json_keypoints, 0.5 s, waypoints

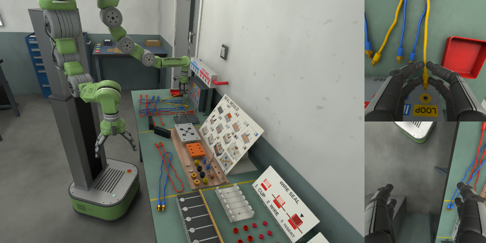R 406 -419 187, 0 0 -100, 82 57 0, 126, tips 18 -74 147, 18 74 147, -18 74 147, -18 -74 147. L 473 530 61, -1 -1 -100, -54 84 0, 2, tips 18 8 148, 18 -9 148, -18 -10 146, -18 12 146. Base. Camera 801 -1021 756, -17 83 -52, 97 24 6
{"right": {"points": [406.1, -419.0, 307.2, 346.0, -460.9, 187.3, 466.0, -377.6, 187.0], "thumb": [18.4, -73.8, 146.7], "index": [18.4, 73.7, 146.7], "middle": [-18.4, 73.7, 146.7], "ring": [-18.4, -73.6, 146.7]}, "left": {"points": [473.7, 530.6, 180.7, 466.9, 539.0, 60.7, 478.5, 520.7, 60.7], "thumb": [18.5, 8.4, 147.8], "index": [18.4, -9.3, 147.8], "middle": [-18.4, -10.1, 145.8], "ring": [-18.4, 12.0, 146.0]}, "base": [0.0, 0.0, 0.000]}

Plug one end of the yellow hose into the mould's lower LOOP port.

{"right": {"points": [405.8, -419.3, 307.1, 345.8, -461.1, 187.2, 465.7, -377.7, 187.0]}, "left": {"points": [463.4, 530.4, 204.0, 457.5, 538.5, 84.0, 467.4, 521.1, 84.0], "thumb": [18.5, -20.9, 129.3], "index": [18.4, 31.2, 120.2], "middle": [-18.4, 25.4, 123.3], "ring": [-18.4, -23.8, 123.4]}, "base": [0.0, -0.1, 0.000]}
